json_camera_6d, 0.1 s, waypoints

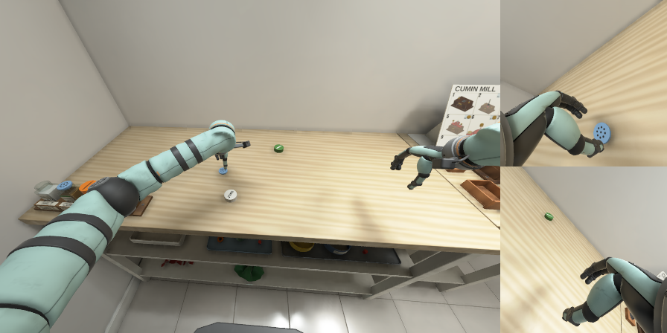R 403 24 438, 1 73 68, 7 -68 73, 56, tips 13 5 104, 18 73 105, 3 73 105. L -112 -19 663, 1 73 68, 45 61 -66, 51, tips 13 -8 104, 18 -71 106, 3 -71 105. Base. Camera 494, -1 -73 -68
{"right": {"position": [0.403, 0.024, 0.438], "rotation": [-0.997, -0.045, 0.057, 0.072, -0.680, 0.729], "gripper": 0.056, "thumb": [0.013, 0.005, 0.104], "index": [0.018, 0.073, 0.105], "middle": [0.003, 0.073, 0.105]}, "left": {"position": [-0.112, -0.019, 0.663], "rotation": [0.895, -0.310, 0.319, 0.445, 0.606, -0.659], "gripper": 0.051, "thumb": [0.013, -0.008, 0.104], "index": [0.018, -0.071, 0.106], "middle": [0.003, -0.071, 0.105]}, "base": [0.000, 0.000, 0.000]}

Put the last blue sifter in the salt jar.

{"right": {"position": [0.402, 0.023, 0.438], "rotation": [-0.997, -0.049, 0.059, 0.076, -0.680, 0.729], "gripper": 0.056, "thumb": [0.013, 0.005, 0.104], "index": [0.018, 0.073, 0.105], "middle": [0.003, 0.073, 0.105]}, "left": {"position": [-0.112, -0.007, 0.673], "rotation": [0.895, -0.310, 0.320, 0.445, 0.606, -0.659], "gripper": 0.050, "thumb": [0.013, -0.008, 0.104], "index": [0.018, -0.071, 0.106], "middle": [0.003, -0.072, 0.105]}, "base": [0.000, 0.000, -0.001]}
